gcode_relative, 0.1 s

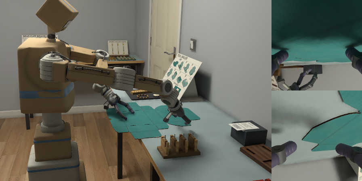R 651 -192 43, 48 50 -72, -48 84 26, 55, tips 0 -37 137, 0 35 136. L 419 2 18, 63 -45 -63, 58 82 0, 88, tips 0 53 146, 0 -52 147. Base. Camera 82 -1463 589, 24 93 -27, 97 -24 2

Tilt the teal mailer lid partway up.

T1 G91 G1 X5.7 Y3.3 Z-1.4 A2.4 B1.8 C-1.2 S50.7
T2 G91 G1 X-0.5 Y-0.3 Z-0.7 A0.0 B0.0 C0.0 S88.2
